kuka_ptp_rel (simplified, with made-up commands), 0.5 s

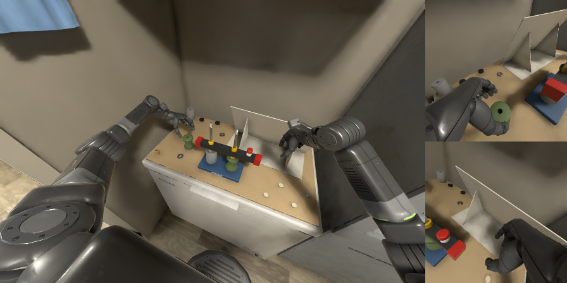R joints 54 25 -43 100 44 -84 45, 532 -68 1062, -5 25 -97, 99 17 0, 31, tips 16 15 124, 15 79 125, 6 43 74, -10 40 66, -22 39 59. L joints 56 50 -43 48 105 -71 -29, 556 401 978, -18 -47 -87, -94 35 0, 70, tips 15 -4 124, 21 -89 125, 4 -89 125, -13 -90 122, -27 -90 109. Torso joints 385. Base. Head 23 44. Camera 68 35 1480, 66 29 -70, 40 -92 0

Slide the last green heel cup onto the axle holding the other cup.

R: GRIP(31.7)
L: PTP_REL {A1 -2.77, A2 -1.70, A3 0.79, A4 -2.30, A5 0.19, A6 1.91, A7 -3.26}
L: GRIP(70.3)
